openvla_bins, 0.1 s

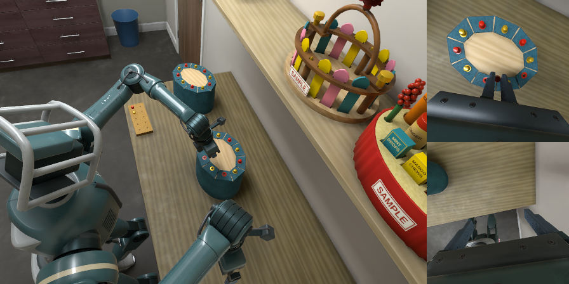R 16 267 641, -7 61 79, 33 76 -56, 110. L -3 42 1057, 23 46 86, 46 72 -51, 13. Base. Camera 1080, 7 -61 -79

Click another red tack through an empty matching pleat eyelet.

128 128 128 128 128 128 255 138 137 122 128 131 131 0 128 128 128
